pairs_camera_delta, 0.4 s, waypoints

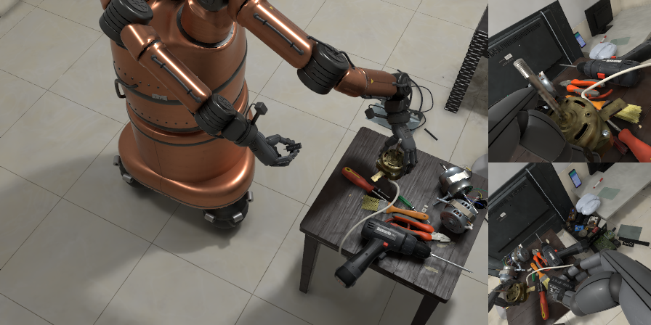R 114 -36 1420, 79 -17 59, 22 98 -1, 7, tips 13 30 104, 20 50 106, 5 50 105, -9 36 47. L 413 3 1667, -27 76 59, -63 -60 50, 68, tips 12 0 105, 18 -80 106, 3 -80 106, -11 -81 103. Camera 1460, -2 -58 -81

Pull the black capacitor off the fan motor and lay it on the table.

R: position x=+15 y=-15 z=+18 rotation rx=+12.3 ry=+4.8 rz=+0.3 grip=-7 thumb thumb_x=+7 thumb_y=+41 thumb_z=-29 index index_x=-5 index_y=-27 index_z=-15 middle middle_x=-1 middle_y=-23 middle_z=-15 ring ring_x=+0 ring_y=+0 ring_z=+0 | L: position x=+17 y=+23 z=+42 rotation rx=-0.9 ry=-0.4 rz=-1.5 grip=-15 thumb thumb_x=+3 thumb_y=-54 thumb_z=-13 index index_x=+0 index_y=+25 index_z=+0 middle middle_x=+1 middle_y=+19 middle_z=-2 ring ring_x=+0 ring_y=+10 ring_z=+1
